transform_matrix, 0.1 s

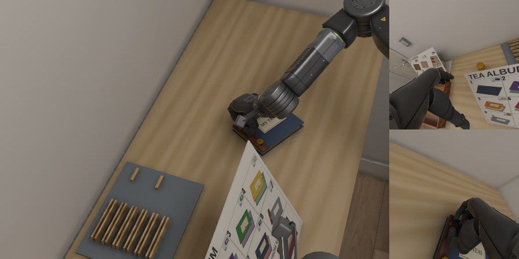R 431 -468 23, 0 0 -100, 48 -88 0, 9, tips 17 30 106, 18 64 108, 7 43 74, -10 40 66, -21 39 59. L 588 171 318, 0 0 -100, -100 0 0, 96, tips 15 12 123, 21 -106 124, 4 -106 125, -13 -107 122, -28 -104 102. Base. Camera 649 405 1116, -6 -63 -78, -99 13 -2
right matrix: 0.879 0.477 0.004 0.431 0.477 -0.879 -0.003 -0.468 0.003 0.004 -1.000 0.023; gripper: 0.009; thumb: 0.017 0.030 0.106; index: 0.018 0.064 0.108; middle: 0.007 0.043 0.074; ring: -0.010 0.040 0.066; little: -0.021 0.039 0.059
left matrix: 0.001 -1.000 -0.005 0.588 -1.000 -0.001 -0.001 0.171 0.001 0.005 -1.000 0.318; gripper: 0.096; thumb: 0.015 0.012 0.123; index: 0.021 -0.106 0.124; middle: 0.004 -0.106 0.125; ring: -0.013 -0.107 0.122; little: -0.028 -0.104 0.102
base: 0.000 0.000 0.000

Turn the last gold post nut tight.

right matrix: 0.883 0.469 -0.002 0.430 0.469 -0.883 0.005 -0.469 0.001 -0.005 -1.000 0.020; gripper: 0.003; thumb: 0.018 0.034 0.107; index: 0.019 0.059 0.108; middle: 0.007 0.044 0.073; ring: -0.010 0.040 0.065
left matrix: 0.001 -1.000 -0.005 0.587 -1.000 -0.001 0.000 0.171 0.000 0.005 -1.000 0.318
